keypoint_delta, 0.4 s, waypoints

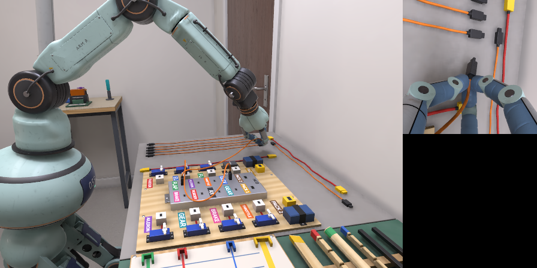R 198 317 873, 36 83 41, 93 -27 -26, 0, tips 0 -8 147, 4 4 148, -9 4 148. Base. Camera 367, -1 31 95, 100 4 0

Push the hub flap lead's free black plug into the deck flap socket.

R500500499504499499496501502t500500500i495494496m503500499 B499500500
